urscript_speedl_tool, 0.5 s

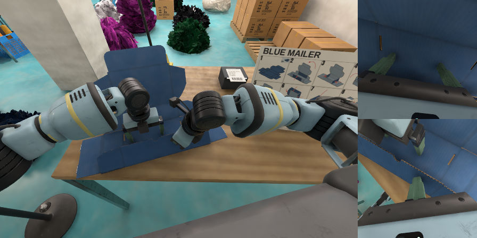R -8 424 260, -37 91 18, 51 4 86, 0. L -126 458 303, 0 100 0, 96 0 30, 109. Base. Head -13 50. Camera 473, 0 76 65, 100 0 0

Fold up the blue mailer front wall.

speedl(in_tool([-0.123, -0.019, -0.089, 0.18, -0.30, 0.75]), a=5) # right
rq_move(254) # right
speedl(in_tool([0.000, 0.000, 0.000, 0.00, 0.00, 0.00]), a=5) # left
rq_move(0) # left
set_base([0.000, 0.000, 0.000])
set_head([0.00, 0.00])
